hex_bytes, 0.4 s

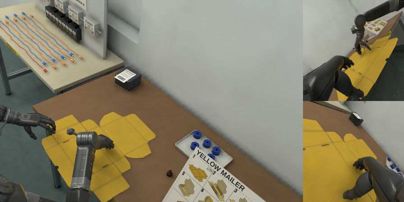R -110 1138 904, 0 100 0, 46 0 89, 85, tips 15 -3 124, 21 97 126, 4 96 126, -12 98 122, -28 97 105. L -371 1095 951, 48 88 5, -87 48 -8, 85, tips 15 3 125, 21 -97 126, 4 -97 125, -12 -97 122, -28 -98 106. Base. Camera 1171, 8 66 75, 99 -12 0

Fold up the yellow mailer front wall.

8037F77F88008008001D9800800800800800800800800800800800800800800800C019939B6CC78768871F3800800800800800800800800800800800800800800800800800800
